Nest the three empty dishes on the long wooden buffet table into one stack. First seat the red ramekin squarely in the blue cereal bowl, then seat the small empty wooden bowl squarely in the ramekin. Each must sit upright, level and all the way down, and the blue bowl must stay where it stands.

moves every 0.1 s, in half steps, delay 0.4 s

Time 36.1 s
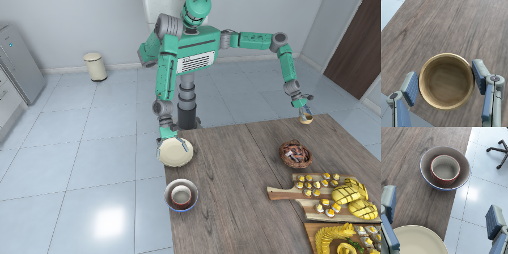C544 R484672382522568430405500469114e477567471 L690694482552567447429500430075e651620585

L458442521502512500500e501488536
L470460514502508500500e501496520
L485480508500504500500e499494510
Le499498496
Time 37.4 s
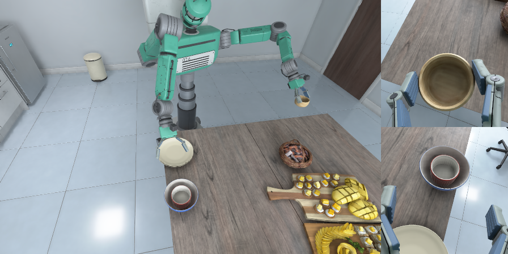C544 R482672383521568430404500470114e475567471 L675669487543567440419500441075e652608600

B503482441
B503481434
B503480428
B503478424
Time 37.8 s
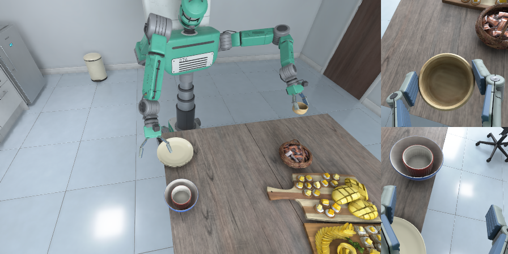C544 R457672382513568428402500481114e457567471 L660669464536567436413500451075e650608576

R498496502 B503477421
B503476419
B503476419
B503477420
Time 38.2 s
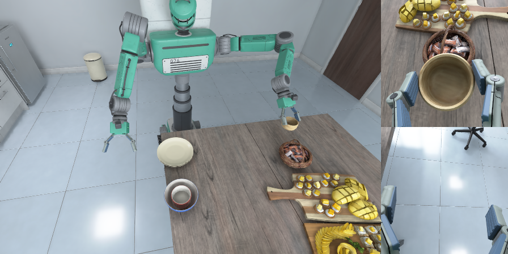C544 R418672388501568427400500499114e437567474 L633669433525568430406500467075e643608549

B503478423
B503479427
B503480432
B502482439
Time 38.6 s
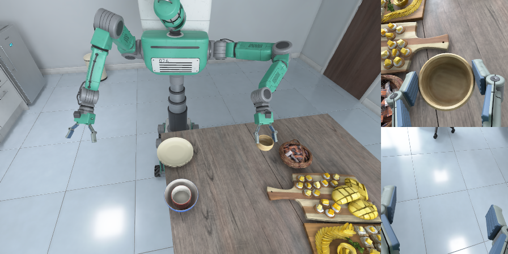C544 R368672406483568429403500523114e407567486 L587669399507568427400500490075e625608509

B502484446
B502486454
B502489463
B501492473
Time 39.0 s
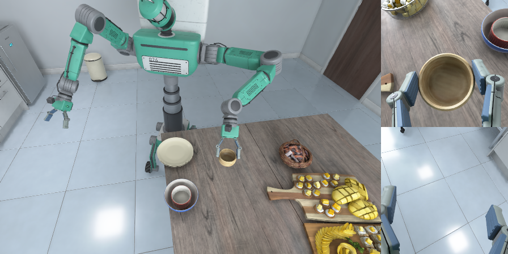C544 R323672436467568435411500546114e379567506 L534669376489568427401500514075e595608471

B501496483
B500498493
hold
hold
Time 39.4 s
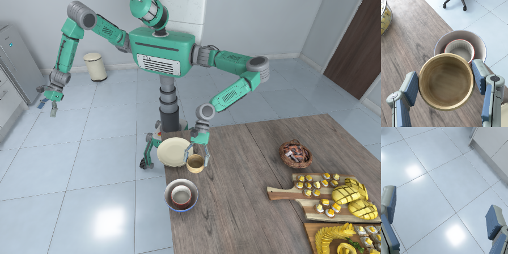C544 R304672455459568439417500556114e370567515 L506669370481567429403500526075e581608459

hold
hold
hold
hold
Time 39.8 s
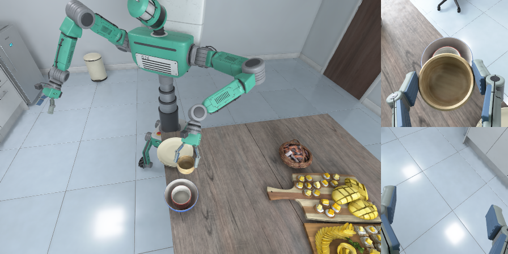C544 R300672460457568441419500558114e368567518 L499669369479567429404500529075e577608456

L495506491
L489520473
L484536456500502500500
L481544444
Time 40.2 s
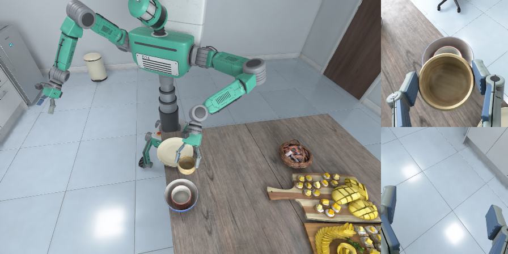C544 R300672460457568441419500559114e368567518 L500669369478567429404500529075e577608456

L480548440498502500500
L481544444498502500500
L486534457
L491520473
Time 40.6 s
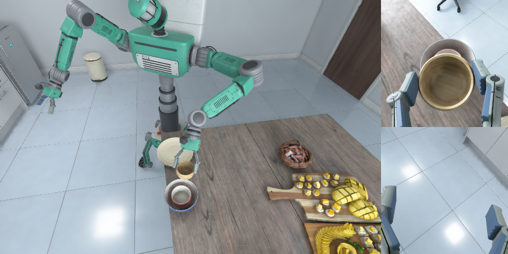C544 R300672460457568441419500559114e367567518 L497675362478568430405500530075e569610451

L495506489
L498498498
hold
hold
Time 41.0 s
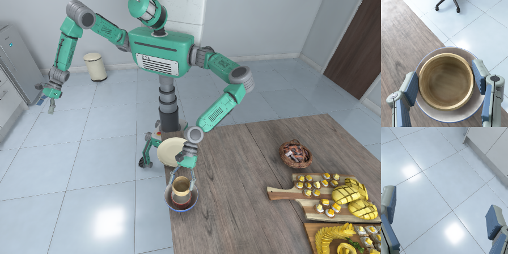C544 R300672460457568441419500558114e368567518 L494685350477568430405500531075e559614446

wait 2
L501510504
L503524506
L502532504
L500530502
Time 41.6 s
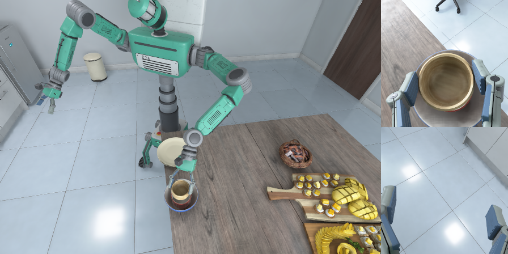C544 R300672460457568441419500558114e368567518 L494686349477567430405500531075e559614445

L499524504
L499516504
L499506504
hold
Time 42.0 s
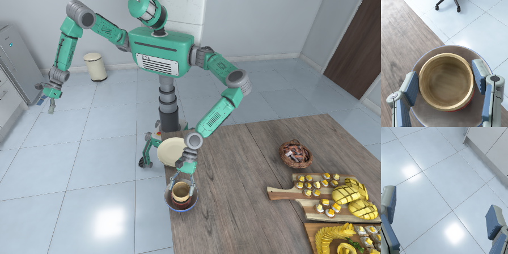C544 R300672460457568441419500558114e368567518 L494692349477567430405500531075e558618444

hold
L499494504
L499488504
L498488502500488498500
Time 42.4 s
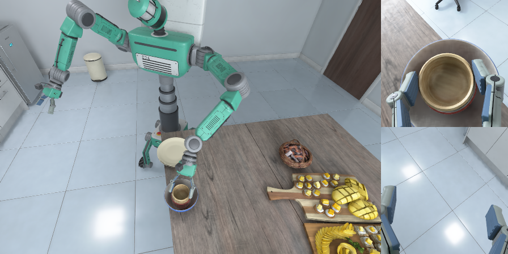C544 R300672460457568441419500558114e368567518 L494695349477567429405500531075e557619444

L500492502500478500500
L498500502500484500500
L500506502
L501504504
hold
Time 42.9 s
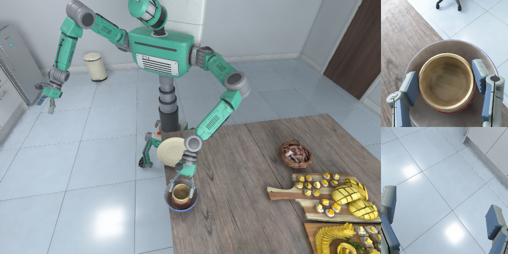C544 R300672460457568441419500558114e368567518 L494694349480567429404500528075e557619444

hold
L501494504
L501490504500498500500
L500488502500486500500
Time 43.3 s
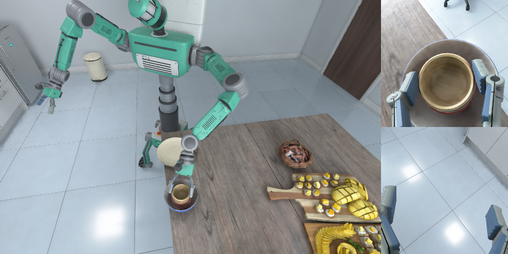C544 R300672460457568441419500558114e368567518 L494695349485567427402500521075e555620444

L498492502500478500500
L499502504500484498500
L499508504
hold
hold
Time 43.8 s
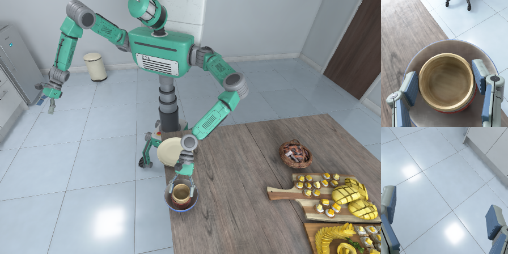C544 R300672460457568441419500559114e368567518 L494694349489567427401500514075e554620443

hold
L500500502500494500500
L501500504500488500500
L501500504500490500500
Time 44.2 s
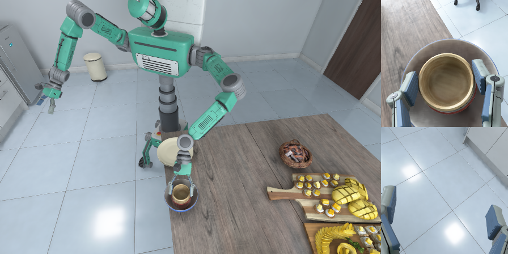C544 R300672460457568441419500558114e368567518 L494695349493567426400500509075e553620443

hold
hold
L498500502500508500500
L498500502502514500500
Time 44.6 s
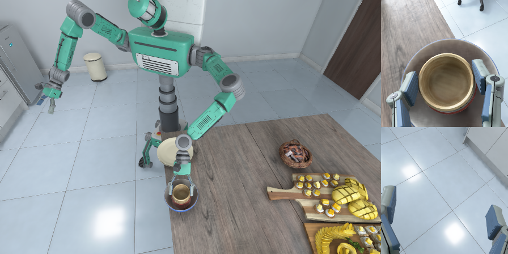C544 R300672460457568441419500559114e368567518 L494695349497567426400500504075e552621442

L498500502500512500500
L499500504500506500500
hold
hold
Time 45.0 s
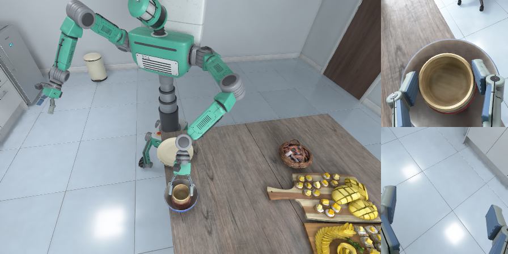C544 R300672460457568441419500558114e368567518 L494695349494567426400500508075e552620442

L498494502
L500488502500498500500
L501488504500486500500
L501492504500476500500
L498500502500482500500
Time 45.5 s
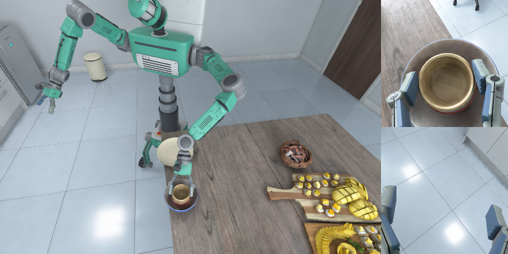C544 R300672460457568441419500558114e368567518 L494695349493567426401500510075e553620443

L496504502
L500502502
L501498504
hold
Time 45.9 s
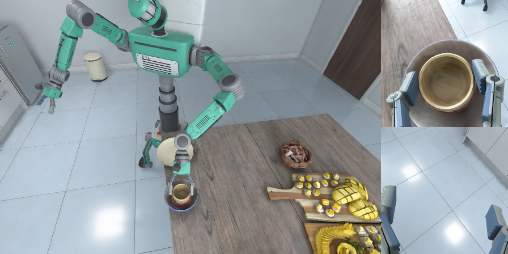C544 R300672460457568441419500559114e368567518 L494694349501567426400500499075e551620442

hold
L500498502500496500500
L500498502500492500500
L498498502500502500500
L499500504500512500500
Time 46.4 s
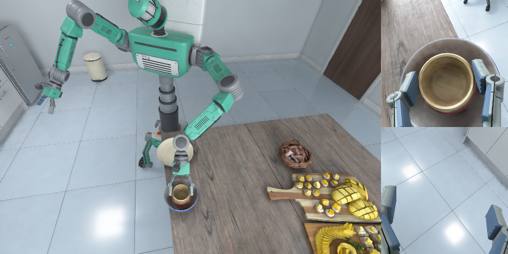C544 R300672460457568441419500558114e368567518 L494695349501567426400500498075e550621442

L499500504498504500500
L501500504498494500500
L498500502
L498500502500500500500
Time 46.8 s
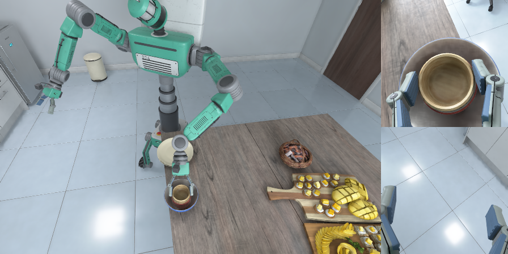C544 R300672460457568441419500558114e368567518 L494696349501568426400500498075e550621442

hold
L499498504500502500500
hold
hold
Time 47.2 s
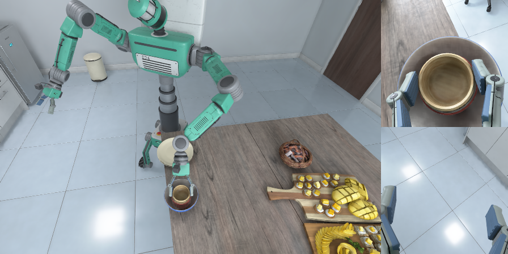C544 R300672460457568441419500558114e368567518 L494696349502567426400500497075e549622441

L499498504500500498513
hold
hold
hold
hold
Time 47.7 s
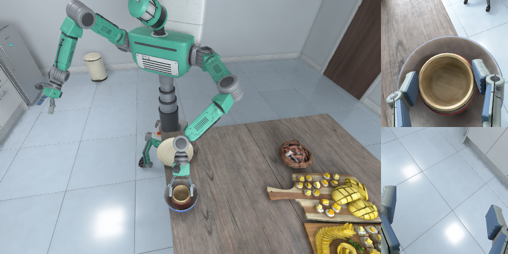C544 R300672460457568441419500558114e368567518 L494697349502567426400500498075e549622441

L500496502500500500500
L501482504
L499462508
L499444522498500500510
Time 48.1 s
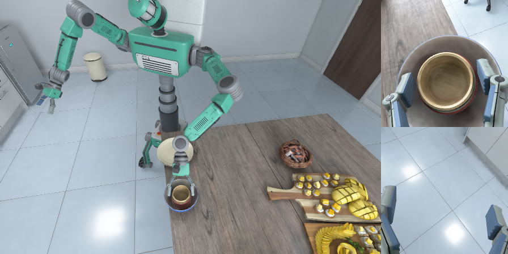C544 R300672460457568441419500558114e368567518 L494697349502567426400500498089e549622441

L499432542492500501500
L498428561488500500512e542476517
L497430569486500498500e543480519
L498442563488500500506
